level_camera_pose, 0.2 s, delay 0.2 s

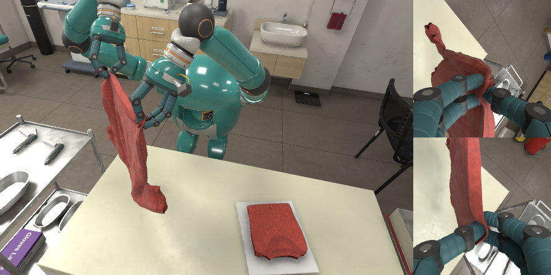R -263 324 646, -3 84 -54, -84 -32 -44, 0, tips 0 -5 142, 12 6 145, -12 6 144. L -126 334 449, -49 82 -30, -70 -57 -42, 0, tips 0 6 143, 12 -6 145, -12 -5 144. Base. Camera 1545, 3 64 76, 100 -5 0
R434581412497584446416468456000t500500500i500500500m500500500 L469583362451582470430443458000t500500500i500500500m500500500 B500500500

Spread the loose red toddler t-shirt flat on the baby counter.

R438585414497584446416468456000t500519488i500481490m500483491 L472587364451582470430443457000t500479487i500518491m500516492
